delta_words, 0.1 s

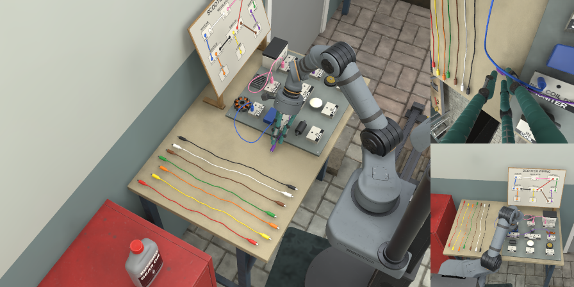R 132 1621 1149, -27 89 -37, -46 22 86, 24. Base. Camera 1653, -5 82 57, 100 6 0

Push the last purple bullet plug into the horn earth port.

R right 9 up 12 away 14 tipaway 0 B500500500
